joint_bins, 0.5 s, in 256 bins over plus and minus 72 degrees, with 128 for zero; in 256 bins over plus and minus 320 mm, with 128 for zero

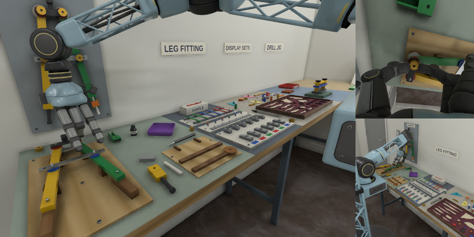R joints -2 70 57 70 -56 70 -126, 780 417 59, -3 0 -100, -100 -8 3, 17, tips 0 -22 157, 30 122 159, 0 18 159, -30 119 162. Torso joints 490. Camera 140 532 297, 71 -63 -33, -67 -74 -4

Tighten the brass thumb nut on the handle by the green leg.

124 121 114 130 142 118 207 2 128 128 128 128 126 130 128 128 128 128 127 129 128
